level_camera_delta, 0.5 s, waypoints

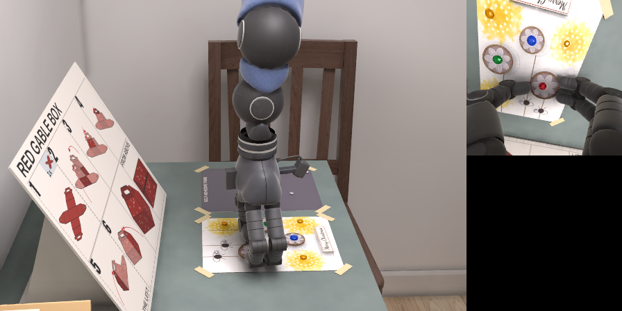R 42 620 970, 0 100 0, 23 0 -97, 44, tips 0 -35 160, 15 32 160, -15 32 159. Base. Camera 1426, 0 42 91, 100 -1 0

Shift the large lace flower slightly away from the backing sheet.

R500495493500500500496t500502497i500499499m500499500 B500500500
